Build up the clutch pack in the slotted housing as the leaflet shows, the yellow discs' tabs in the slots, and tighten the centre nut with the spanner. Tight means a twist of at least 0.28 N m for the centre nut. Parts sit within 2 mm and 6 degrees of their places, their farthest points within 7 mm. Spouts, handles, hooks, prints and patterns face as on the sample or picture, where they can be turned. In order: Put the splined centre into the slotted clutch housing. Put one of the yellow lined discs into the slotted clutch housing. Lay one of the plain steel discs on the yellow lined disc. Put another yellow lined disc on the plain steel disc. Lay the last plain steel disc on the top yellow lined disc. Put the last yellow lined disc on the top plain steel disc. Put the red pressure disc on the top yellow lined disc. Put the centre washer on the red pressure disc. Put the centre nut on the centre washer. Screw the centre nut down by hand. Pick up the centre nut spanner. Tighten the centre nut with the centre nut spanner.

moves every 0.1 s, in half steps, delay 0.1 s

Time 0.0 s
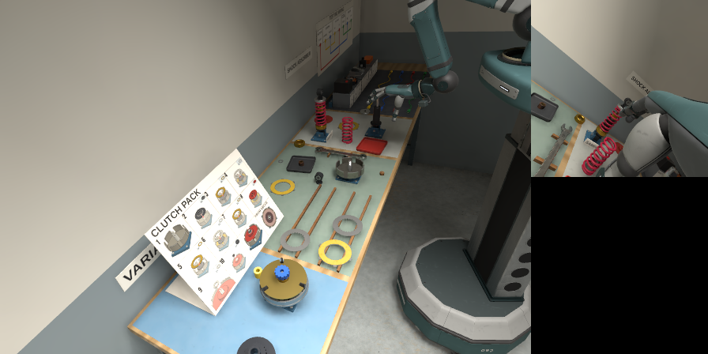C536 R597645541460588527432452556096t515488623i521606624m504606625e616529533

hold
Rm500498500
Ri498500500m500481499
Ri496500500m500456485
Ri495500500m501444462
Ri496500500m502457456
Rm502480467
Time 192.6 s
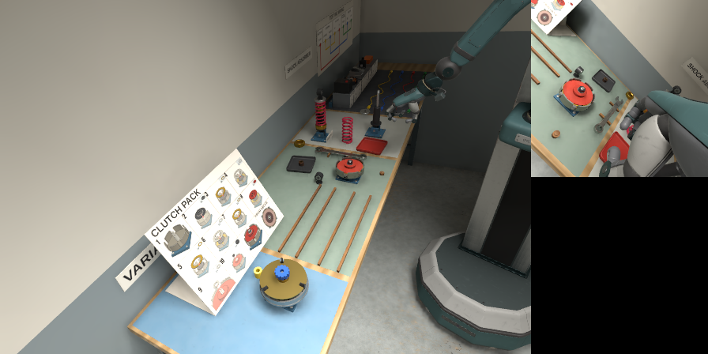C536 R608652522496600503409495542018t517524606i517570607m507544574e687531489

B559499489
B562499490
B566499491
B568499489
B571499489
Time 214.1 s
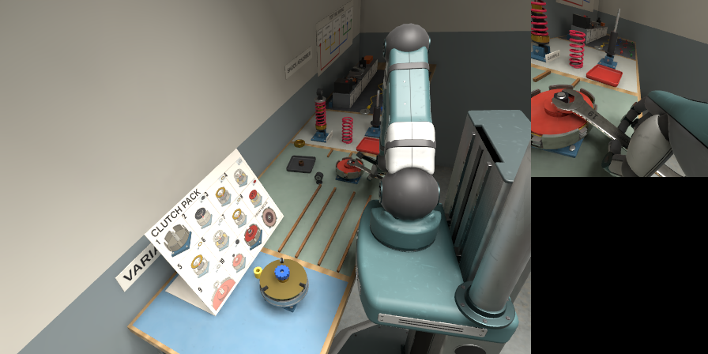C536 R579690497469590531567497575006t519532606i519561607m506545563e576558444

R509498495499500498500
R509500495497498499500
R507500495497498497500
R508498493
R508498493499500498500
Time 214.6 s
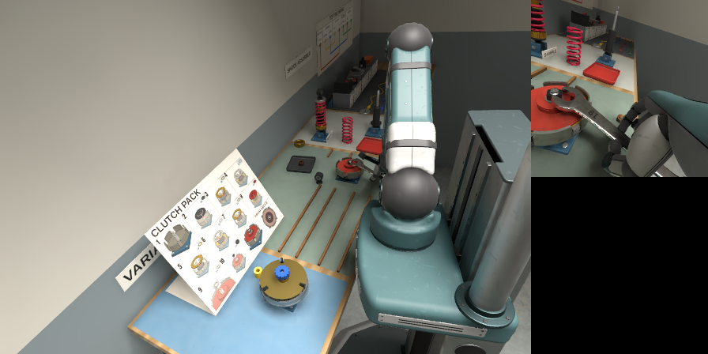C536 R582690496471591529567497575006t519532606i519561607m506545563e577557444

R507500495
R503500497
hold
R502498499
hold
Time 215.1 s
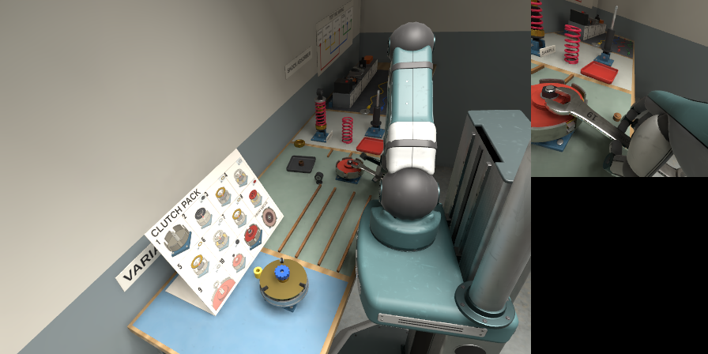C536 R583690494472592529567497575006t518532606i519561607m506545563e578557443

hold
R508496504497496497500
R515492507493494492500
R526488512489490489500
R531486514488486485500
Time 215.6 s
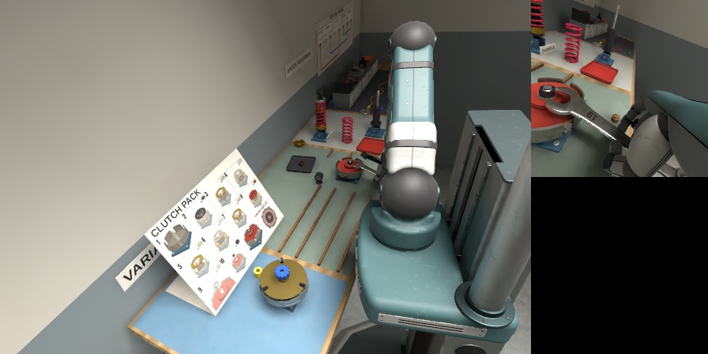C536 R585690495474593526565497576006t518532606i519561607m506545563e578556442

R530480523487482481500
R525474527487478481500
R517470530489476481500
R510470528489476483500
R506476521493482488500
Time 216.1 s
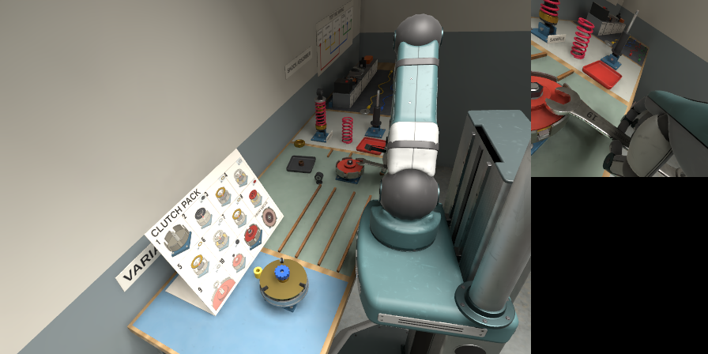C536 R592685501486598512550497586006t518532606i519561607m506545563e579552438

R504482518495486491500
R504492518496486489500
R504496522495482487500
R504498528494476483500
R506498532495472481500
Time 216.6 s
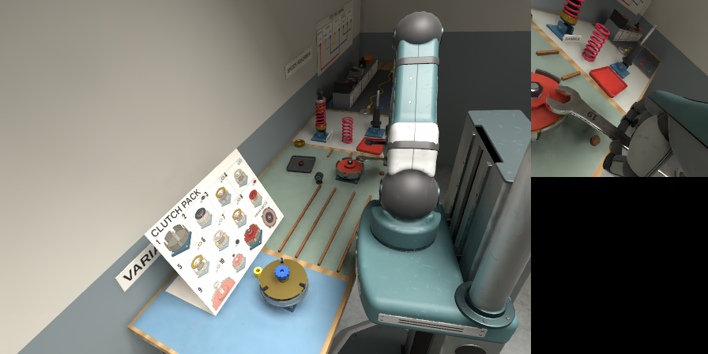C536 R594681505494600505537497593006t518532606i519561607m506545563e578551437

R504498535496470478500
R502498535496468478500
R499498537498468477500
R499498537498470477500
R496498536500470477500
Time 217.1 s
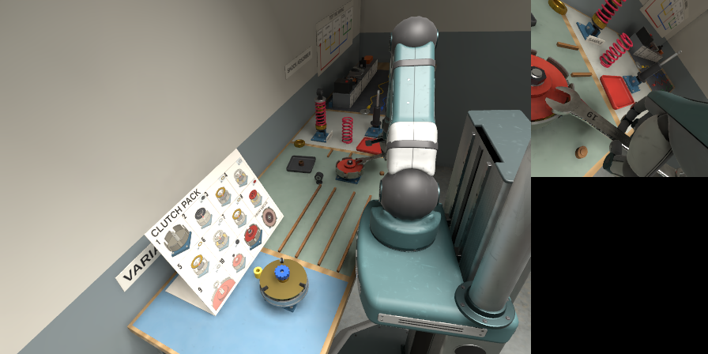C536 R596681514512599501511497599006t518532606i519561607m506545563e578554440

R494500534502470476500
R492502535504470475500
R492506535504472477500
R498524522503480484500
R502536512503490490500
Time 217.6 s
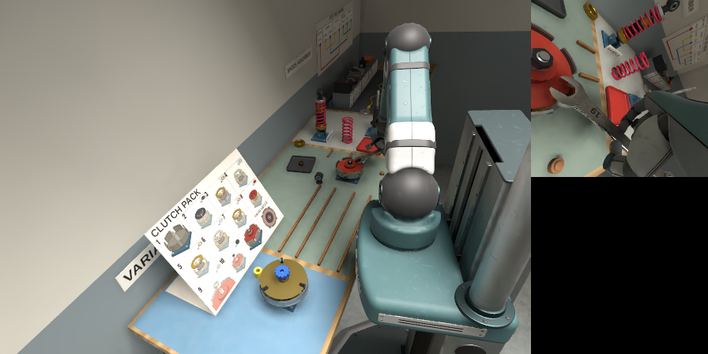C536 R595682524534594509480497598006t518532606i519561607m506545563e576558445

R503540503
R501534502
R497528499
R495522498
R489512493498500501500
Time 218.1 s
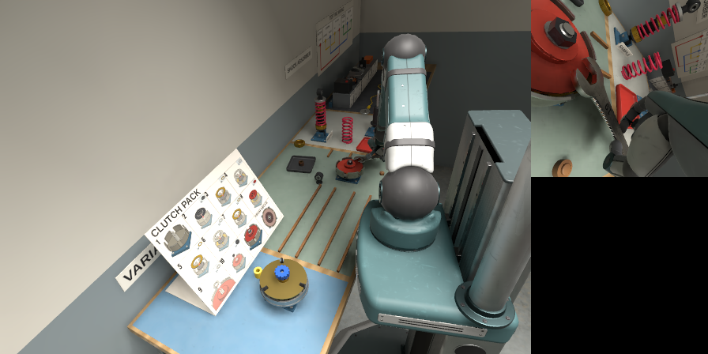C536 R596691526537592512476497597006t518532606i519561607m506545563e577565450

R486502490499500503500
R489496493
hold
hold
hold
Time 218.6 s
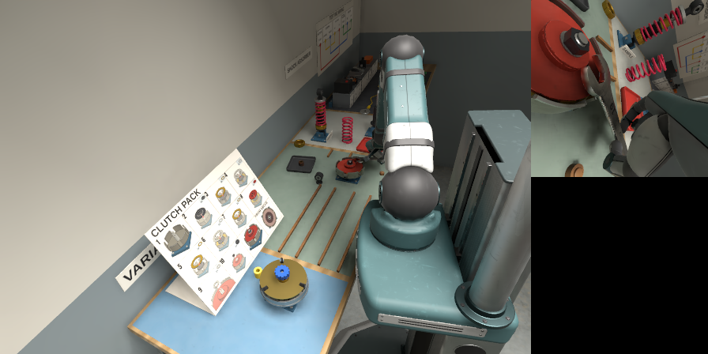C536 R593692525536593512476497597006t518532606i519561607m506545563e576565450

R499498498499498498500t502509496
R494498496
R492496495501496497500
R491496493
R489498493500500500500
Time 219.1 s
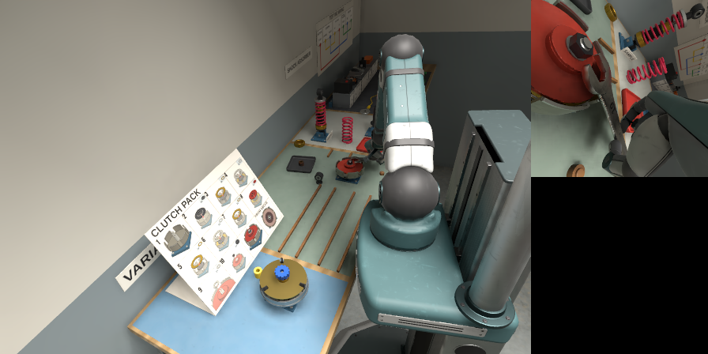C536 R592692524537592513474497596006t519532606i519561607m506545563e576565450

R490498497499500503500
R489496500
R491494499
R490494497501500502500
R490492495
